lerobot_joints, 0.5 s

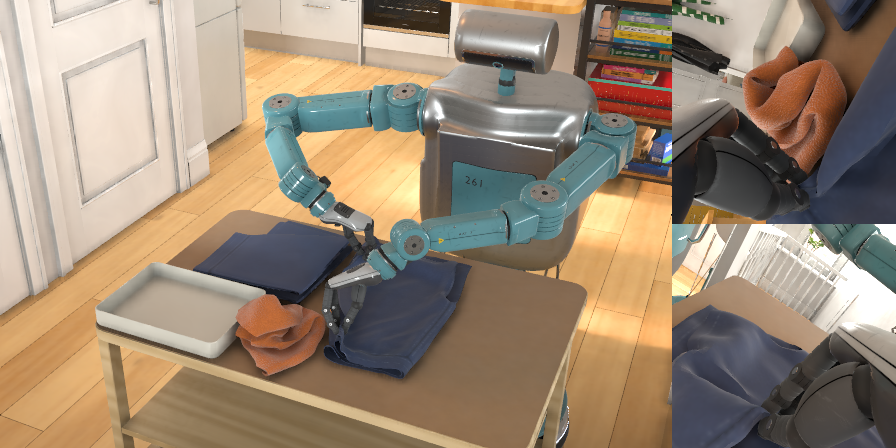R joints 81 75 -81 115 130 -55 -60, 396 -212 859, -14 27 -95, 13 96 26, 0, tips 14 33 124, 21 47 124, 4 46 125. L joints 91 -10 -86 45 68 -37 -21, 671 -153 851, 44 1 -90, -28 95 -13, 0, tips 15 -37 126, 23 -51 126, 5 -50 127. Torso joints 203. Base. Camera 1942 439 1829, -80 -38 -47, -43 91 0
{"right_j1.pos": 80.7, "right_j2.pos": 74.9, "right_j3.pos": -81.1, "right_j4.pos": 115.3, "right_j5.pos": 129.5, "right_j6.pos": -54.6, "right_j7.pos": -60.0, "right_grip.pos": 0, "right_thumb_x.pos": 14.4, "right_thumb_y.pos": 33.5, "right_thumb_z.pos": 124.5, "right_index_x.pos": 20.8, "right_index_y.pos": 46.6, "right_index_z.pos": 124.4, "right_middle_x.pos": 4.2, "right_middle_y.pos": 46.4, "right_middle_z.pos": 125.1, "left_j1.pos": 91.3, "left_j2.pos": -9.9, "left_j3.pos": -85.6, "left_j4.pos": 44.8, "left_j5.pos": 68.2, "left_j6.pos": -36.7, "left_j7.pos": -20.7, "left_grip.pos": 0, "left_thumb_x.pos": 15.1, "left_thumb_y.pos": -36.7, "left_thumb_z.pos": 125.8, "left_index_x.pos": 23.3, "left_index_y.pos": -50.7, "left_index_z.pos": 125.8, "left_middle_x.pos": 4.6, "left_middle_y.pos": -50.0, "left_middle_z.pos": 127.1, "t1.pos": 203.1, "forward.pos": 0.0, "left.pos": 0.0, "turn_left.pos": 0.0}

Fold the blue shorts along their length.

{"right_j1.pos": 78.8, "right_j2.pos": 76.8, "right_j3.pos": -81.3, "right_j4.pos": 115.7, "right_j5.pos": 131.0, "right_j6.pos": -54.1, "right_j7.pos": -63.3, "right_grip.pos": 0, "right_thumb_x.pos": 16.6, "right_thumb_y.pos": 47.3, "right_thumb_z.pos": 120.2, "right_index_x.pos": 20.2, "right_index_y.pos": 38.6, "right_index_z.pos": 120.4, "right_middle_x.pos": 4.8, "right_middle_y.pos": 42.3, "right_middle_z.pos": 122.8, "left_j1.pos": 90.9, "left_j2.pos": -11.0, "left_j3.pos": -85.4, "left_j4.pos": 42.9, "left_j5.pos": 68.7, "left_j6.pos": -36.2, "left_j7.pos": -22.1, "left_grip.pos": 0, "left_thumb_x.pos": 16.2, "left_thumb_y.pos": -56.5, "left_thumb_z.pos": 119.0, "left_index_x.pos": 20.3, "left_index_y.pos": -38.8, "left_index_z.pos": 121.1, "left_middle_x.pos": 4.9, "left_middle_y.pos": -42.1, "left_middle_z.pos": 123.1, "t1.pos": 203.1, "forward.pos": -0.1, "left.pos": 0.0, "turn_left.pos": 0.0}
